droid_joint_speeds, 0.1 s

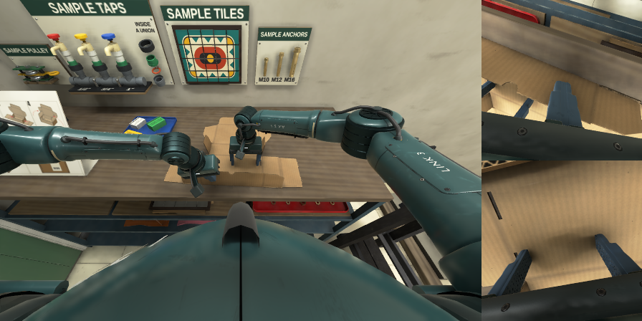R joints 79 8 -101 66 -95 74 -120, 518 -18 815, 0 0 -100, 1 100 0, 89. L joints 83 43 -105 119 62 -59 85, 414 98 856, 25 -24 -94, 1 97 -24, 0. Torso joints 391. Base. Head 0 50. Camera 104 0 1315, 65 0 -76, 0 -100 0

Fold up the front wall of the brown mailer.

[0.01, 0.01, 0.00, 0.01, 0.00, 0.00, 0.00, 0.18, 0.05, -0.14, -0.18, -0.35, 0.10, 0.24, -0.17, 1.00, -0.004, 0.000, 0.000, 0.00, 0.00, 0.00]
